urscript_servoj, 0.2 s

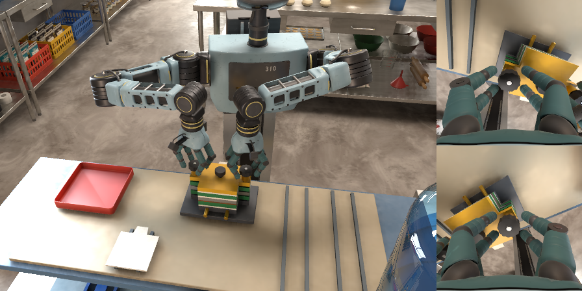R joints 96 61 -81 121 -80 100 11, 396 -213 157, 0 0 -100, -63 -78 0, 38, tips 18 -27 131, 19 27 131, -19 27 131, -19 -27 131. L joints 115 2 -104 82 -63 81 -10, 428 -68 158, 0 0 -100, 9 -100 0, 38, tips 19 27 131, 19 -27 131, -19 -27 131, -19 28 131. Torso joints 671. Base. Camera 1270 -171 897, -79 2 -61, 4 100 -1
servoj([1.6718, 1.0574, -1.4176, 2.1169, -1.4026, 1.7505, 0.1865]) # right
rq_move(168) # right
set_thumb([0.018, -0.027, 0.131]) # right
set_index([0.019, 0.027, 0.131]) # right
set_middle([-0.019, 0.027, 0.131]) # right
set_ring([-0.019, -0.027, 0.131]) # right
servoj([2.0095, 0.0417, -1.8132, 1.4391, -1.1030, 1.4219, -0.1686]) # left
rq_move(169) # left
set_thumb([0.019, 0.027, 0.131]) # left
set_index([0.019, -0.027, 0.131]) # left
set_middle([-0.019, -0.027, 0.131]) # left
set_ring([-0.019, 0.028, 0.131]) # left
set_torso([0.671])
set_base([0.000, 0.000, 0.0000])

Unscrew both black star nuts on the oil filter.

servoj([1.6879, 1.0609, -1.4366, 2.1155, -1.3970, 1.7411, 0.8753]) # right
rq_move(169) # right
set_thumb([0.018, -0.028, 0.131]) # right
set_index([0.019, 0.028, 0.131]) # right
servoj([1.9533, 0.0497, -1.7541, 1.4325, -1.1661, 1.4715, -0.8482]) # left
set_index([0.019, -0.028, 0.131]) # left
set_ring([-0.019, 0.027, 0.132]) # left
set_base([0.000, 0.000, 0.0001])
